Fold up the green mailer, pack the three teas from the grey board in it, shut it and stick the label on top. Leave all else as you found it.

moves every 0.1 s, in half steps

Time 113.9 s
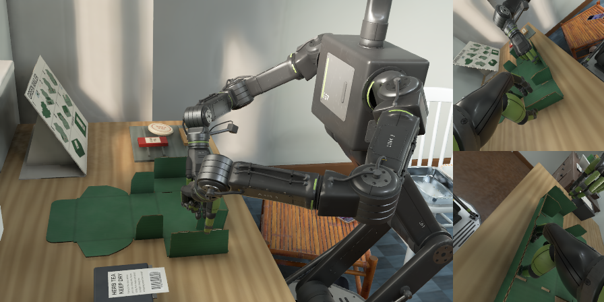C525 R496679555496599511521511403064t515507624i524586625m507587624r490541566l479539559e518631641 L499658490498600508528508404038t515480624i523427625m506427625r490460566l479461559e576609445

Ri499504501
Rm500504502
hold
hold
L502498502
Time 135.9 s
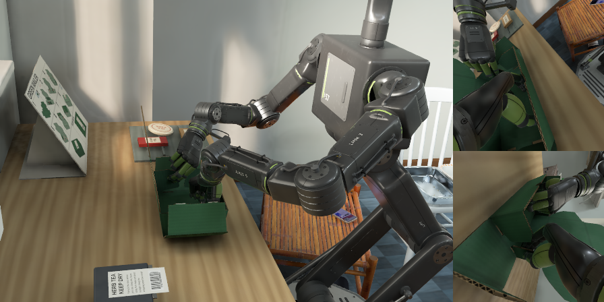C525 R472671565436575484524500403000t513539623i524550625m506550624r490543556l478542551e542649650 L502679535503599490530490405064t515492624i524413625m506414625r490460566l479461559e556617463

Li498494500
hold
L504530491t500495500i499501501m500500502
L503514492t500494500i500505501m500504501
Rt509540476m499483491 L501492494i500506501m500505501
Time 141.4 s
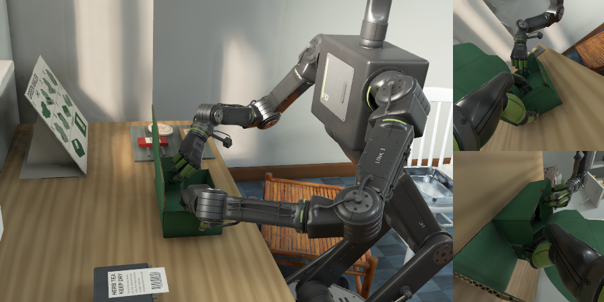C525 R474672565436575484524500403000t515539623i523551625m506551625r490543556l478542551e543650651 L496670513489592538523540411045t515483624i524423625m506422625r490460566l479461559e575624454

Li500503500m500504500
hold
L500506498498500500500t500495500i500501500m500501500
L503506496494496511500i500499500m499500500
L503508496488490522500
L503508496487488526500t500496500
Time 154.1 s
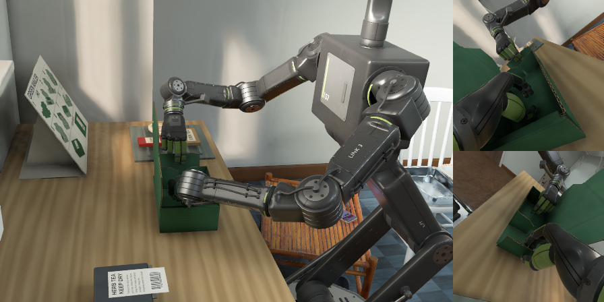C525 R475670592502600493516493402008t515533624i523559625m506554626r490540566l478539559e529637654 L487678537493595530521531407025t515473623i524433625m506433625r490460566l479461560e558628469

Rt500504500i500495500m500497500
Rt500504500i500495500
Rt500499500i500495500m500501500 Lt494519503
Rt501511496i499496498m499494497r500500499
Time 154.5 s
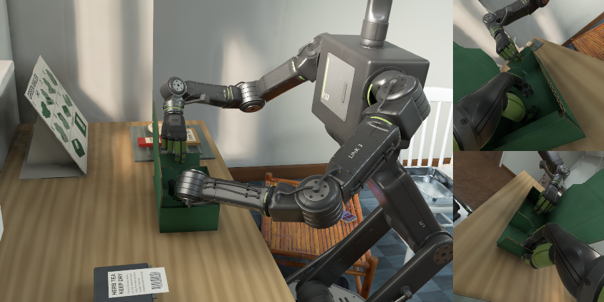C525 R475670592502600493516493402002t515536625i523553625m506552626r490540566l478539559e529637654 L487678537493595530521531407025t515473623i524433625m506433625r490460566l479461560e558628469

Rt503527488i497489494m498487492r500500497l501500498
Rt505539478i496483490m498480487
Rt505539477m497479486r500500497l501500497
Ri497483491r500500497
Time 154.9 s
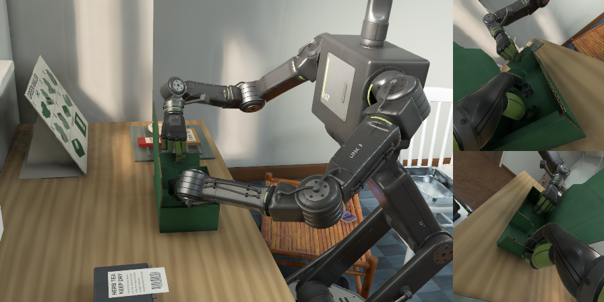C525 R475670592502600493516493402000t515539623i522551624m507551625r490540563l479540557e529637654 L487678537493595530521531407024t515472625i524433625m506433625r490460566l479461560e558628469

Rt506538478l501500498
Rr500500497l500500498 Lt494520501
Rl500500498
hold
R496500497m498478486r500501497l500501498 Lt494520500
hold
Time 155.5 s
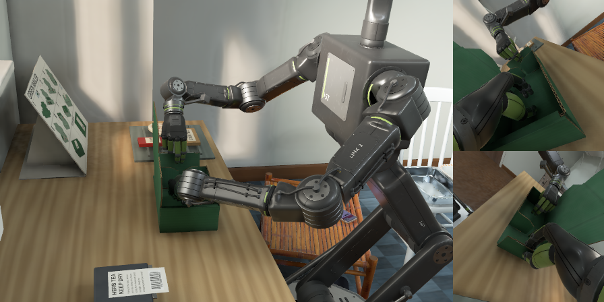C525 R475670592502600493516493402000t515539623i522551624m506551625r490540559l479540554e529637654 L487678537493595530521531407024t515472624i524433625m506433625r490460566l479461560e558628469

hold
Rr500501499l500501498
hold
R496496497502500500500
R497488491506500501500r500501499
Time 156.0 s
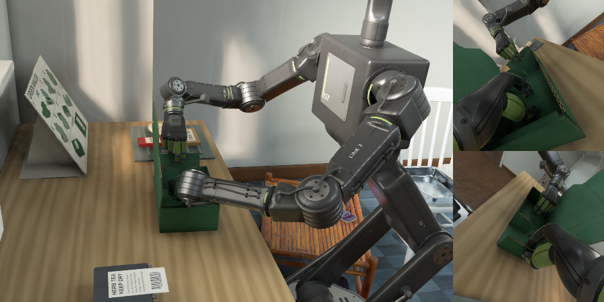C525 R475670592502600493516493402000t515539623i522551624m506551625r490541557l478541551e529637654 L487678537493595530521531407025t515473623i524433625m506433625r490460566l479461560e558628469

R499478486510500502500 Lt495519502
R502470480514500502500
R503466472516500503500t506538478m498478485r499502499 Lt495519503
R502464466520500504500
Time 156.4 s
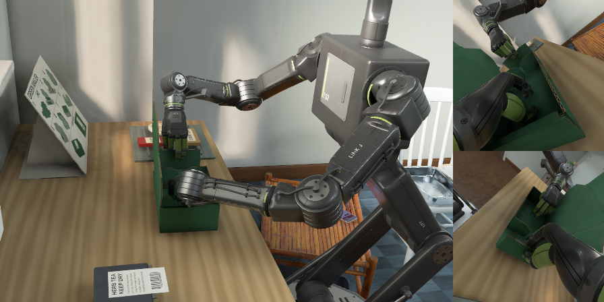C525 R475664589501600503517503401000t515539623i522551624m506551625r490542556l478541551e525635652 L487678537493595530521531407025t515473623i524433625m506433625r490460566l479461560e558628469

R503464460520500504500
R506468454520500504500 Lt495519502
R506474452518500503500
R507478450518500503500
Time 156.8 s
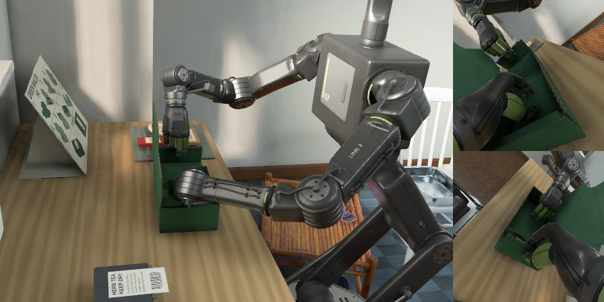C525 R477658582499599516517516403000t515540623i522551624m506551625r490543556l478542551e519631644 L486678537493595530521531407024t515472624i524433625m506433625r490460566l479461560e558628469

R507482448518500503500
R508488446518500503500t505537479m498477484
R508496446518500503500
R508500446517500505500
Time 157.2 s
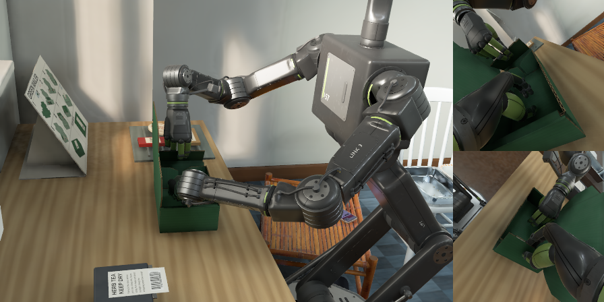C525 R479655570496595531516531406000t515540623i522552624m506551625r490543556l478542551e514628633 L486678537493595530521531407024t515472624i524433625m506433625r490460566l479461560e558628469

R506502452513500504500
R503504472506500501500
hold
R496504499
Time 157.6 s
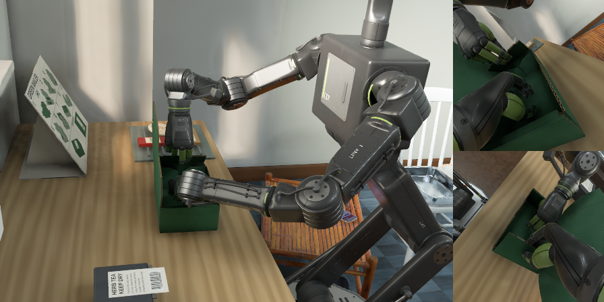C525 R480655565494593537516538409000t515540623i522552625m506551626r490543556l478542551e512626627 L487678537493595530521531407024t515472624i524433625m506433625r490460566l479461560e558628469

hold
R496504501t503525489i498488495m498484490
R494502509494500499500t500506498i500497499m500496498
R493498519490502498500t500498500i500501500m500501500 Lt496520501
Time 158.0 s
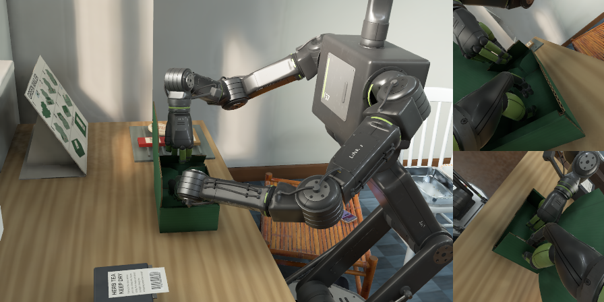C525 R480655565494593537516537409000t515540623i521552625m507552626r490543556l478542551e513626627 L487678537493595530521531407024t515472624i524433625m506433625r490460566l479461560e558628469

R491496525486502498500t500497500i500503500m499503500
R491492527482500497500t500494500i500506500m499507499r500499501l500500501
R493488529480500496500t500480500i500519500m499522499r500498504l500499504
R495486530481500495500t500477500i501521500m500523499r500499503l500499503
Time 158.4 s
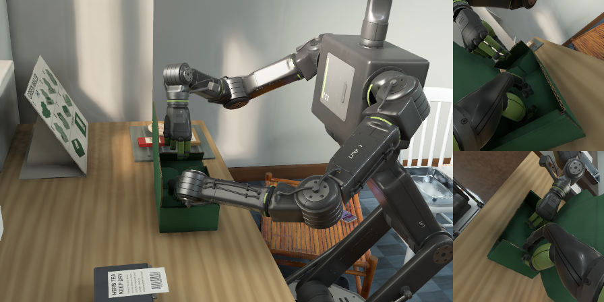C525 R479653571496597525516525405015t515531624i522561625m506561625r490542557l478541552e515628635 L486678537493595530521531407024t516472623i524433625m506433625r490460566l479461560e558628469

R495480530477500494500t500484501i502516500m500516500r500498506l501498505
R494476531472500495500t500496501m500505500r500499504l501500503
R494474533469500494500r500500504l500500503
R494474535465500492500t500502500r500500502l500500502 Lt495521502
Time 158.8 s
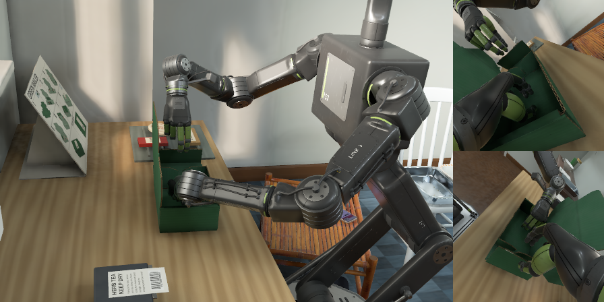C525 R478649576499600508517508402046t515516624i523576625m506577625r490541562l478540556e518630644 L486678537493595530521531407024t516472623i524433625m506433625r490460566l479461560e558628469

R493482537465500492500r500500502
R495492542465502494500r500500502l501500501
R495502548465502494500r500500502l501500501
R495510552467500494500
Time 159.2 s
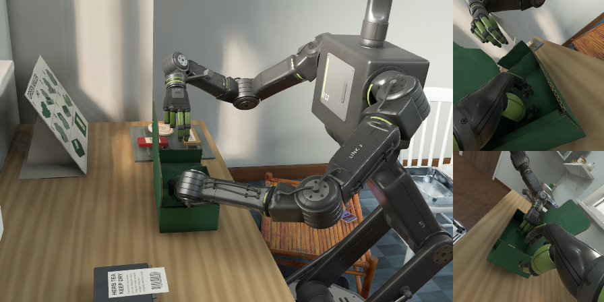C525 R477645585504597478516477404044t515517624i524577625m506577625r490541565l478540558e526634652 L486678537493595530521531407024t515472623i524433625m506433625r490460566l479461560e558628469

R494518554467500494500r500499501
R495524552467500492500l500499501 Lt495520502
R494530546467500492500
R493536537465500494500
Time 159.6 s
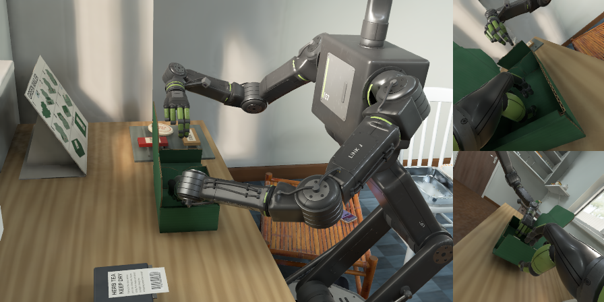C525 R476650595509588454514453413044t515517624i524577625m506577625r490540566l478539560e533639657 L486678537493595530521531407024t515472623i524433625m506433625r490460566l479461560e558628469

R495546530467500494500
R496548522470500495500
R496532509484500497500
hold
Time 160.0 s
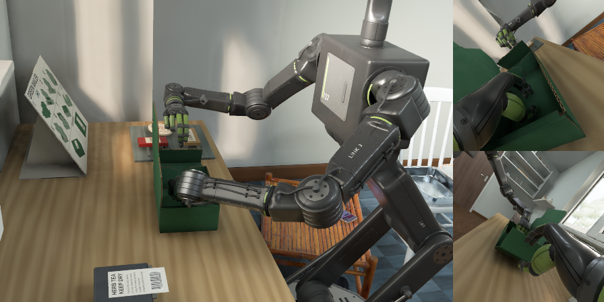C525 R476658600511576436512435425044t515517624i524577625m506577625r490540566l478539560e536643655 L486678537493595530521531407024t515473623i524433625m506433625r490460566l479461560e558628469

Lt495519503
hold
hold
R503520482492500497500
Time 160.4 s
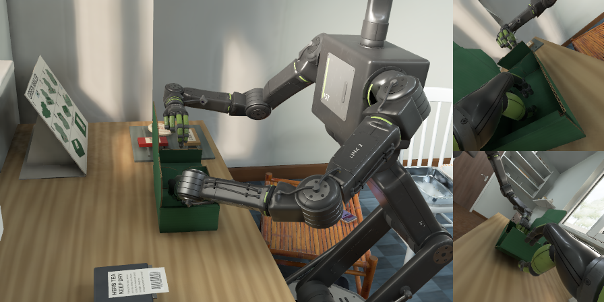C525 R476658600511577437512436424044t515517624i524577625m506577625r490540566l478539560e536643655 L486678537493595530521531407024t515472625i524433625m506433625r490460566l479461560e558628469

R506540465485500495500
R509536449484500497500
R510516445488500498500
R510504445492500499500 Lt496519501
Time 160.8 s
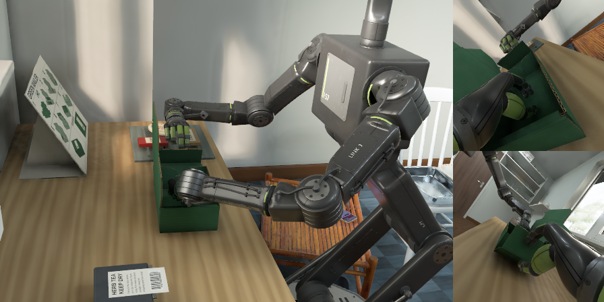C525 R478664590513569429511428432044t515517624i524576625m506577625r490540566l478539560e538648648 L486678537493595530521531407024t515472625i524433625m506433625r490460566l479461560e558628469

R510500447494500499500 Lt496520501
R510498445498500500500
R510496445504500501500 Lt496520501
R507498450508500501500
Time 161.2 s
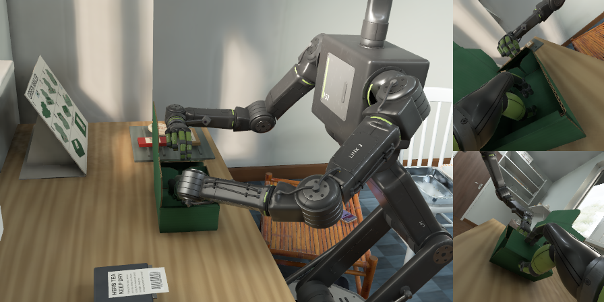C525 R480664579513569428511427432045t515517624i524577625m506577625r490540566l478539560e539651643 L486678537493595530521531407024t516472624i524433625m506433625r490460566l479461560e558628469

R506502454512500502500 Lt496520501
R505506462518500503500
R503508470524500504500 Lt496520501
R502514478530500505500
